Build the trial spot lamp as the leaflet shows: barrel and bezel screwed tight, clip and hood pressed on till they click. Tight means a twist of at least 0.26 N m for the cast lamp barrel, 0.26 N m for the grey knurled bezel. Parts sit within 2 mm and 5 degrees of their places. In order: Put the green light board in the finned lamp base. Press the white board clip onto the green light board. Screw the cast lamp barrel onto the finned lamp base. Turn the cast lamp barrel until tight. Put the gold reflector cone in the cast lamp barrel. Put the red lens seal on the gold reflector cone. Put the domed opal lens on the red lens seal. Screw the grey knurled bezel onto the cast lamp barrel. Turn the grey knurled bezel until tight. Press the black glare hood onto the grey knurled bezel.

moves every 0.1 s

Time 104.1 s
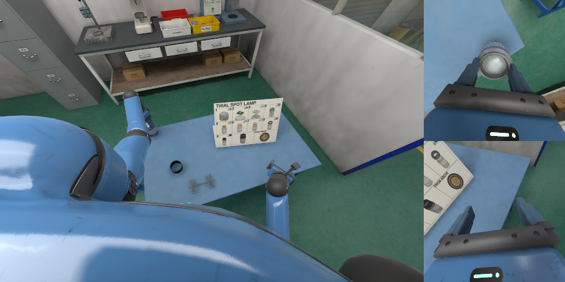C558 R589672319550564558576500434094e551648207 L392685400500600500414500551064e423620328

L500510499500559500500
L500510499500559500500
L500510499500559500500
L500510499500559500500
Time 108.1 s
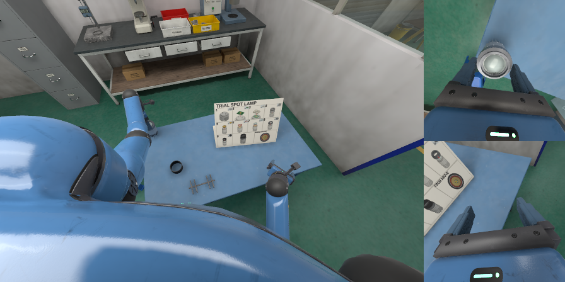C558 R589672318550564558576500434094e551648206 L392684399500600500562500422075e424620326

L501500500500441500500
L501499500500446500460
L500499500500467500460
L500500500500489500460
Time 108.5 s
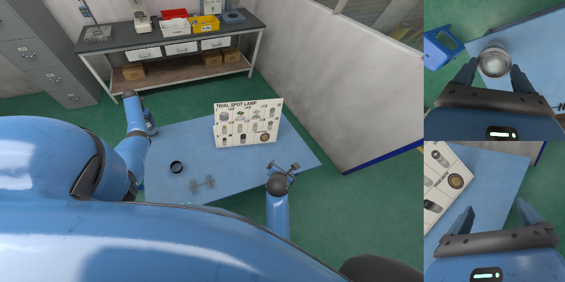C558 R589672318550564558576500434094e551648206 L392684399501600500598499481074e424620326

L500500500500498500460
L500500500500500500490
L500500500500501500490
L500500499500500500490
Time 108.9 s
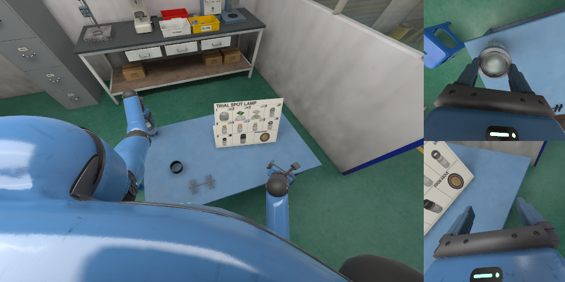C558 R589672318550564558576500434094e551648206 L392684399501600500599499485064e424620326

hold
hold
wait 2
L500506500500504500500
L500512500500512500500
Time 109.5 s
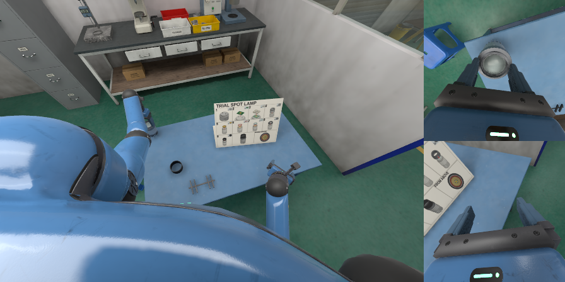C558 R589672318550564558576500434094e551648206 L392684399501600500599499484064e424620326

L500513500500530500500
L500510500500549500500
L500510500499557500500
L500510500499559500500
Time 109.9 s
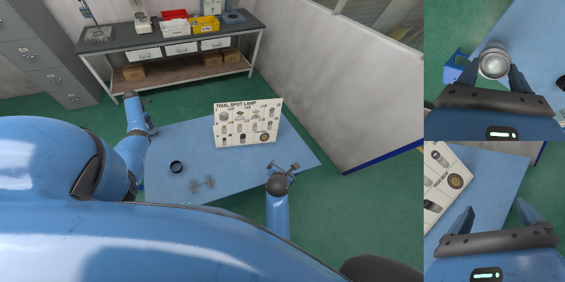C558 R589673319550564558576500434094e551648207 L392685400500600500569500428064e423619328

L500510500500559500500
L500510500500559499500
L500510500500559500500
L500510500500559500500
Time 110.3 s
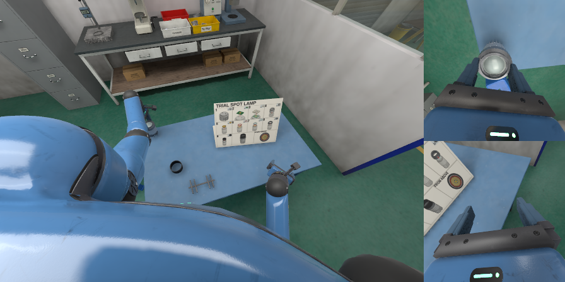C558 R589673319550564558576500434094e551648207 L392685400500600500487500401064e423620327

L500511500499560500500
L500513500500559500500
L500514500500559500500
L500516500499559500500
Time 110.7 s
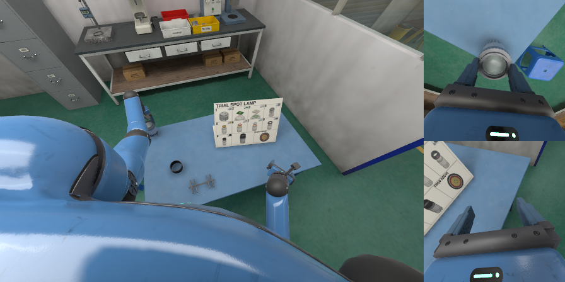C558 R589672319550564558576500434094e551648207 L391685400500600501414500449064e423620328

L500518500499559500500
L500519500499559500500
L500521500499559500500
L501522500500559500500
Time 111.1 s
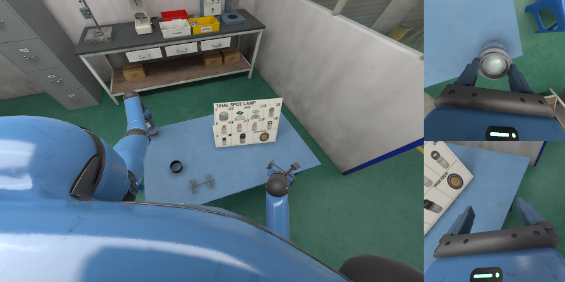C558 R589673319550564558576501434094e550648208 L391685401500600500403500524064e423619329

L501522500500559500500
L500522500499558500500
L501522500499554500500
L501522500500548500500
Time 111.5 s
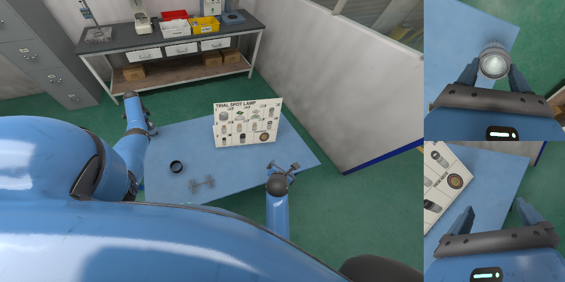C558 R589673319550564558576501434094e550648208 L391685401500600500457500590064e422618329

L501522500500541500500
L501522500500535500500
L501522500500530500500
L501522500500527499500
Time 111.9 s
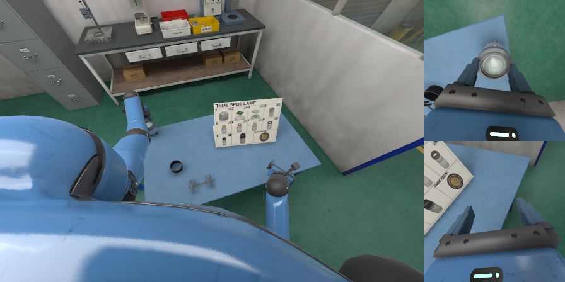C558 R589672319550564558576501434094e550648208 L391685401499600500518500598064e423619329

L501522500500524499500
L500522499500521500500
L500522499500518500500
L500522498499515499500
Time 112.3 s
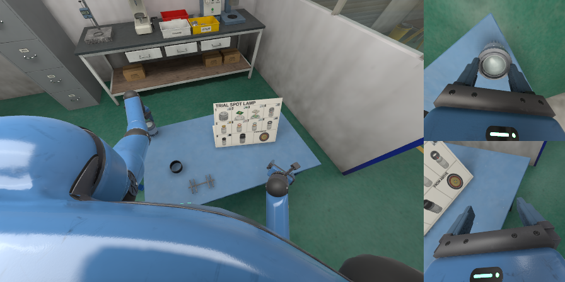C558 R589673319550564558576501434094e550648208 L391685401499600501545500590064e422619329

L500522498499509499500
hold
hold
L499515498
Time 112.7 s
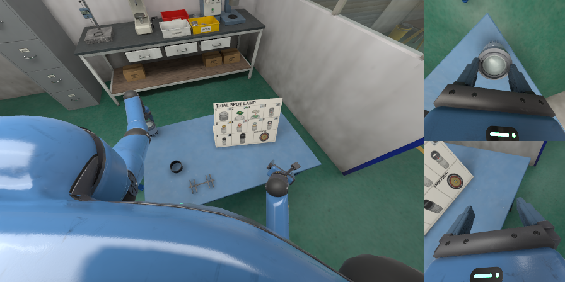C558 R589672319550564558576501434094e550648208 L391685401500600501552500585064e422619329

L499508498
L499502498
L499498498500501500514
L500497498500501500510
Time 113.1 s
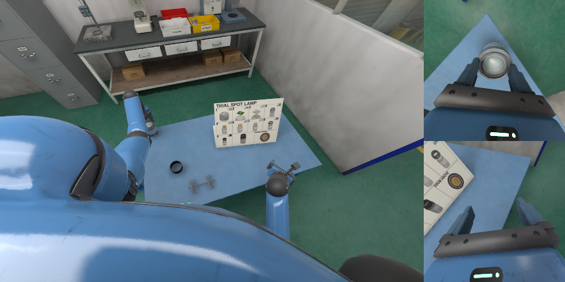C558 R589672318550565558575500434094e552648205 L393685399500600500554500584064e425621325

L500497499
hold
hold
hold
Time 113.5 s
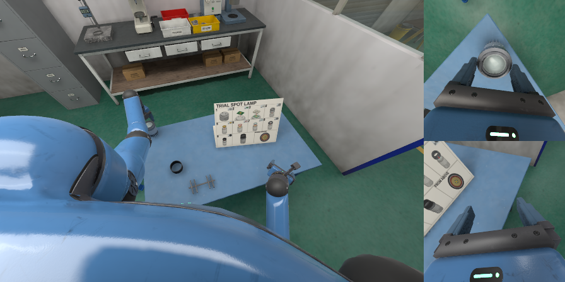C558 R589672318550564558576500434094e551648206 L392684399500600500554500584074e424621326

hold
hold
hold
hold
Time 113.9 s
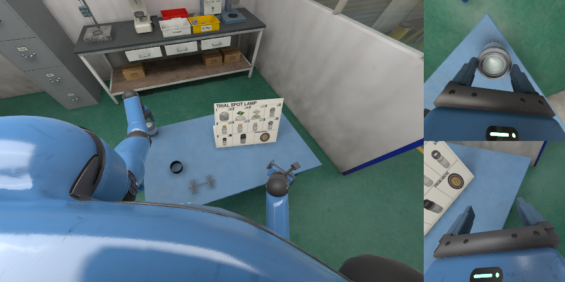C558 R589672318550564558576500434094e551648206 L392685399500600500554500584074e424620326

L500496499
L502493500500500500519
L509489500502501501500
L518486499504503502500
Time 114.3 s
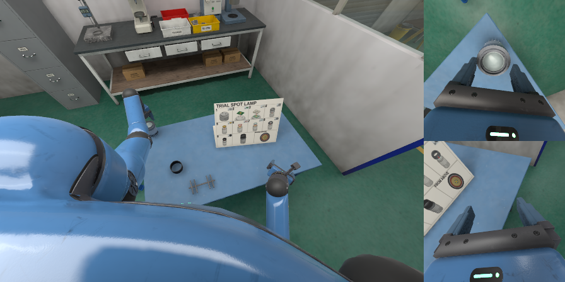C558 R589672318550564558576500434094e551648206 L394681399500600501555499584074e426622324

L532485494507506503500
L544485490509508504500
L549488483510509505500
L551492477511510506500
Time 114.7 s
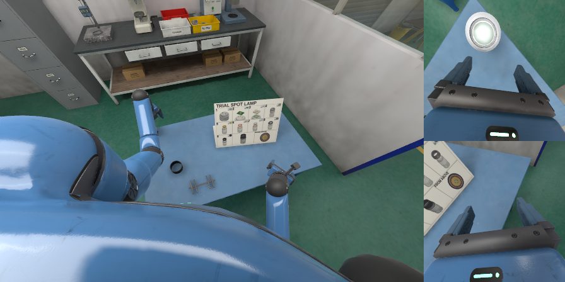C558 R589672318550564558575500434094e551648206 L409676396495599513562493578093e437636312

L550497470511510507500
L546501464510510507500
L541505460510510507500
L537508456511510507500
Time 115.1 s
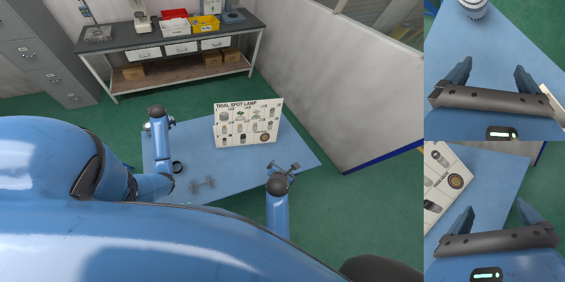C558 R589672318550564558575500434094e551648206 L432675380487594532576488564093e449648287

L532511453511509508500
L528515450510509509500
L522518449510509509500
L515521449510509509500
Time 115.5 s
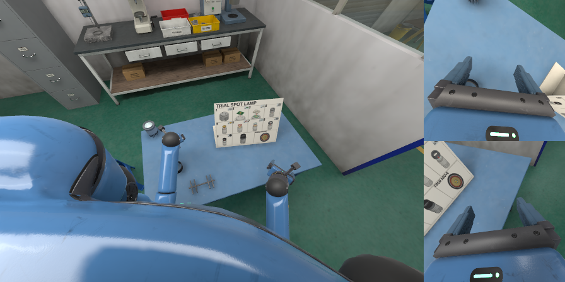C558 R589672318550564558575500434094e551648206 L443680361481586547584490553093e451650252

L508524449510509510500
L502525449510508511500
L498523457508507509500
L495519468506505507500
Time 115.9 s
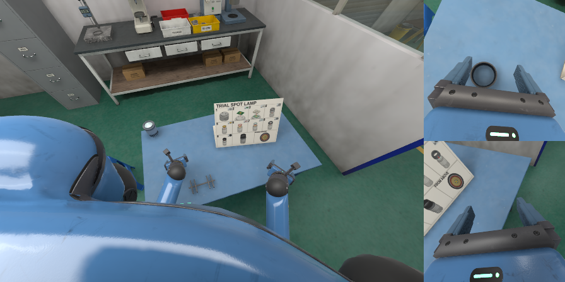C558 R589672318550564558576500434094e551648206 L446691337475574563592497539093e441641223

L495513479504503504500
L497508488502502502500
L498505494
hold
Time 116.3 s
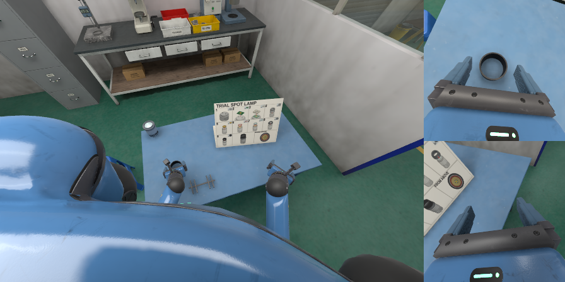C558 R589672318550564558576500434094e551648206 L445695330474570567593500536093e437637216

hold
hold
hold
L499501503
L498504507500500500493
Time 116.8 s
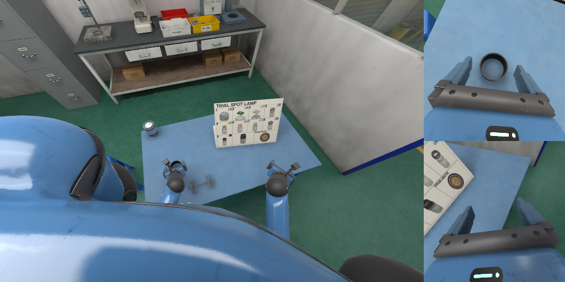C558 R589672318550564558576500434094e551648206 L444696331474570567593500536093e438637216

L498507509
L498509508
L498510506
L498510504
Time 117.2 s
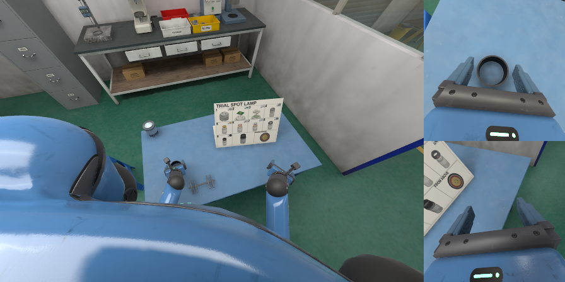C558 R589673318550564558576500434094e551648206 L443700334474570567593500536086e441639219

L499509502
L500507502
L500505501
L500504501
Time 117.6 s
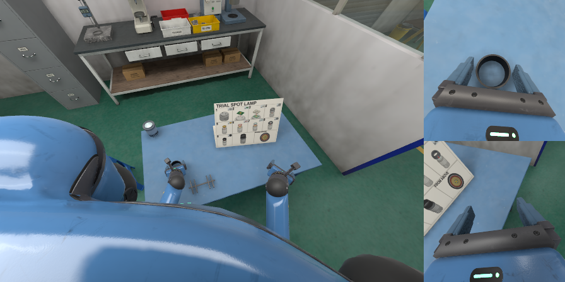C558 R589672318550564558576500434094e551648206 L443703335474570567593500536086e442640221

hold
hold
hold
L500500499500500501460
L500500499501500501460
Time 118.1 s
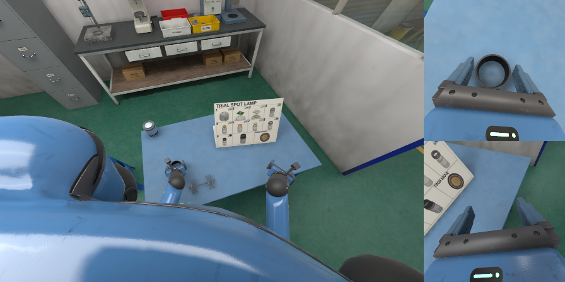C558 R589672318550564558576500434094e551648206 L443703335474570567593500536086e442640221

L500500500500500500460
L500500500500500500460
L500500500500500500490
L500500500500500500490
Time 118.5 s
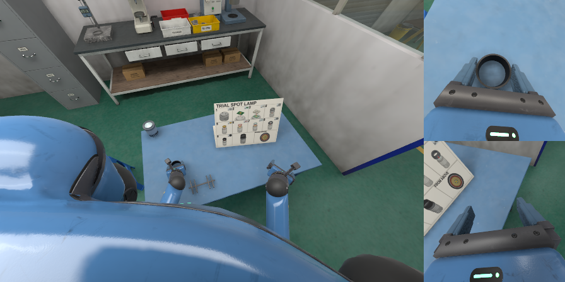C558 R589672318550564558576500434094e551648206 L443703335474569567593500536072e442640221

L500498500500500500490
L500495500
L499489505500499500500
L499482515500497500500
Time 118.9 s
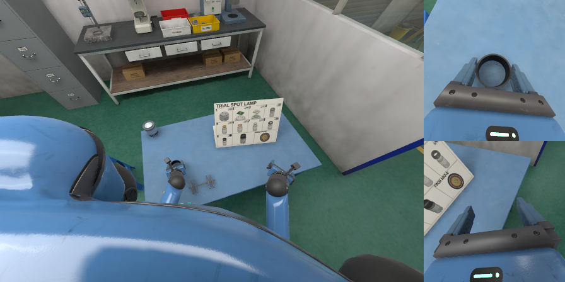C558 R589672318550564558576500434094e551648206 L443701336473569567593500537072e442640221

L496475527500494500500
L492470539500492500500
L487468545500491500500
L481469546500491500500
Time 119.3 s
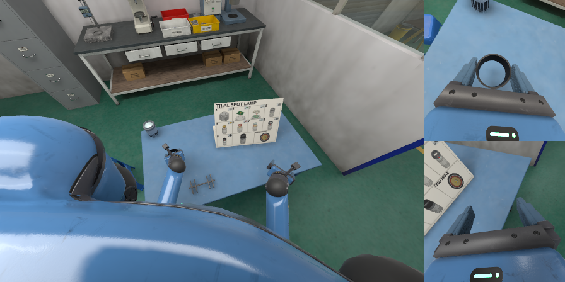C558 R589672318550564558576500434094e551648206 L440690349467569564589500545072e447647235

L476472546500491500500
L472475545500491500500
L468477543500491500500
L464480541500491500500
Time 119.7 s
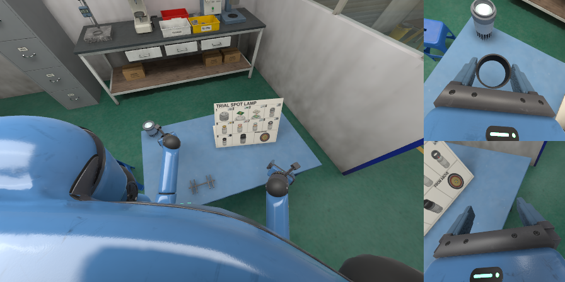C558 R589672318550564558576500434094e551648206 L427677372458570558581500558072e451651259

L460484539500491501500
L456489536500490501500
L458493529500491500500
L466497519501494500500
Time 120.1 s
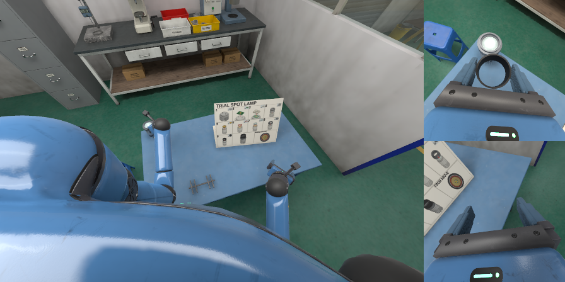C558 R589673318550564558576500434094e551648206 L411672386451570552573500568072e449650280

L476500511501496501500
L485500505
L492500502500499500500
hold
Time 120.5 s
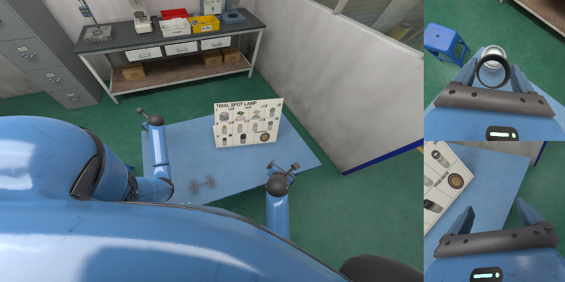C558 R589672318550564558576500434094e551648206 L401672391448569550569500572072e447648285

hold
hold
hold
hold
L496500503
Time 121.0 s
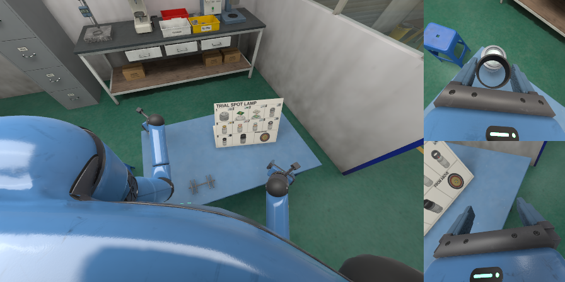C558 R589672318550564558576500434094e551648206 L400672391448569550569500572072e447648285

L491501508
L487502513
L484502516
L483503517500500499500
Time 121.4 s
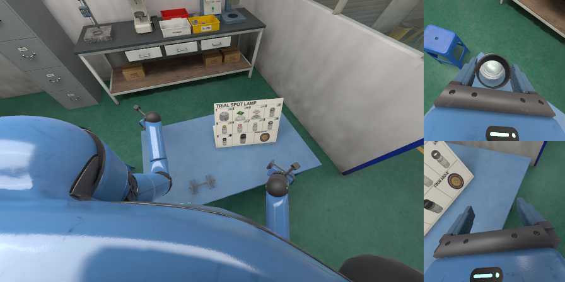C558 R589672318550564558576500434094e551648206 L394673397448570550569500572072e445647291

L484505515
L490506509
L497506503
L500505500
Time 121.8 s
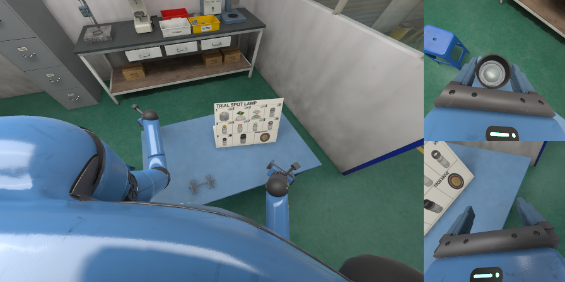C558 R589672318550564558576500434094e551648206 L391676401449570550569500572072e443645295

L500504500
L500503500
hold
hold
hold
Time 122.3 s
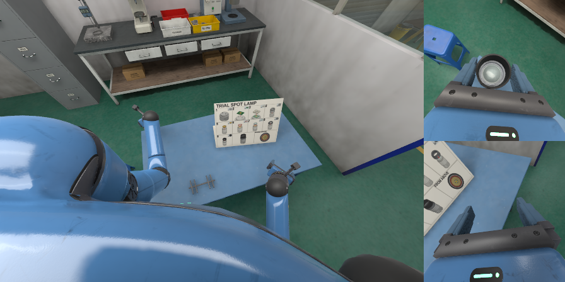C558 R589672318550564558576500434094e551648206 L390677401449570550569500572072e442645295

L500501500
L500503500
L500504500
L500504500
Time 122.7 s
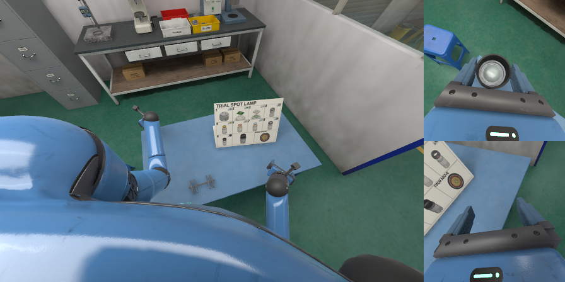C558 R589672318550564558576500434094e551648206 L390678401448570550569500572072e442645295

L500504500
L500504500
L500502500
L500500500500500499514
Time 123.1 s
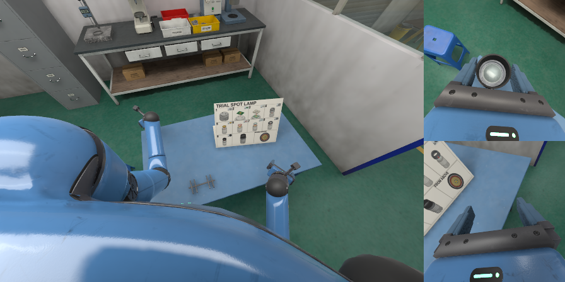C558 R589673318550564558576500434094e551648206 L390678401448569550569500572072e442645295

L500500500500500499512
hold
hold
hold
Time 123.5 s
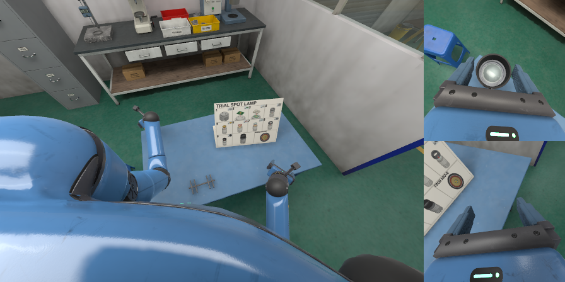C558 R589672318550564558576500434094e551648206 L391678401448570550569500572084e443645295

hold
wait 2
L500496500
L500492500
L500488500
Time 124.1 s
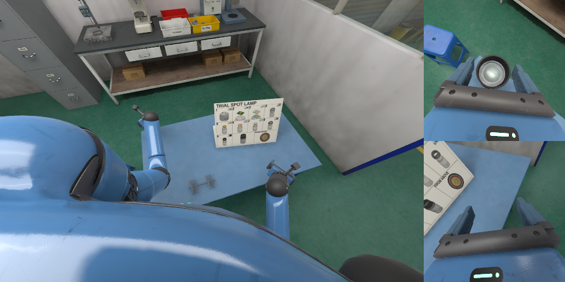C558 R589672318550564558576500434094e551648206 L391677401448570550569500572084e442645295

L503486498499501500510
L518484491499505500500
L536484481499509499500
L546487475499511499500
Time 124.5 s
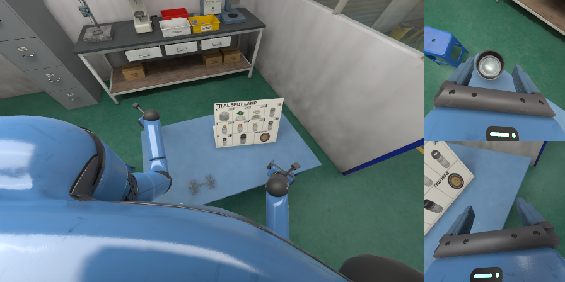C558 R589673318550564558575500434094e552648206 L399670396453571553574500567084e445647290

L550492473499512499500
L551497473500513499500
L551501473500513499500
L551503473500512499500
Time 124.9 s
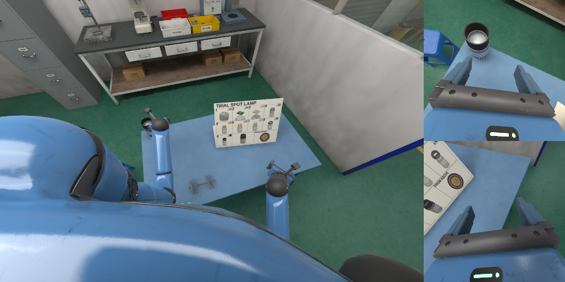C558 R589673318550564558575500434094e551648206 L421668385464571560586499552094e450651274

L551504473501512500500
L551505473502513500500
L551506473502513500500
L551506473502513500500
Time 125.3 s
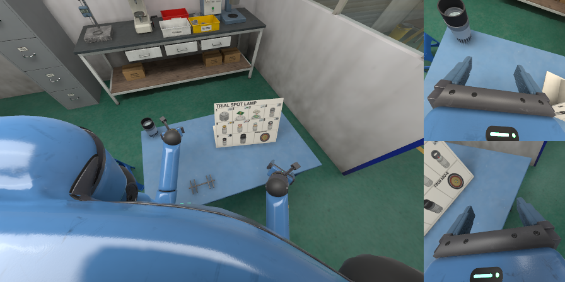C558 R589673318550564558575500434094e551648206 L443669373476570568594499535094e451651257

L552506472502513501500
L551506473503513501500
L549506474503512501500
L540504479503510501500
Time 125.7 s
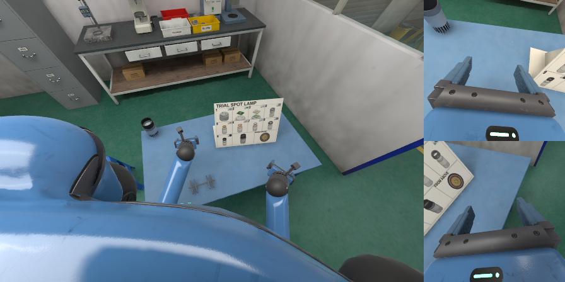C558 R589672318550564558575500434094e551648206 L465672361487566574599500517094e444649245

L529503484503508500500
L519502490501505500500
L512501494501503500500
hold
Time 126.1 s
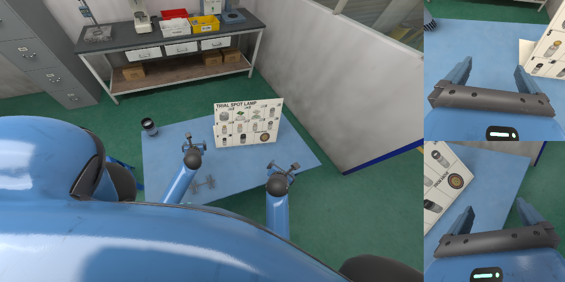C558 R589672318550564558575500434094e551648206 L475672356493564576600500509094e439648243

hold
L501500500
hold
hold
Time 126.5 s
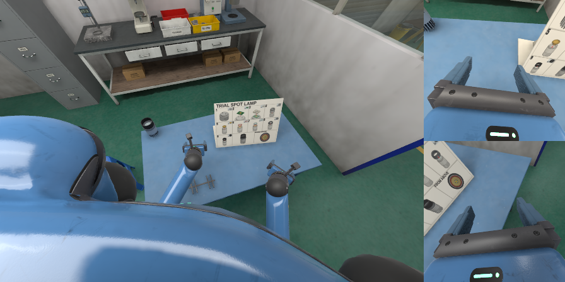C558 R589672318550564558576500434094e551648206 L475673356493564577600500509094e439648243

hold
hold
hold
hold
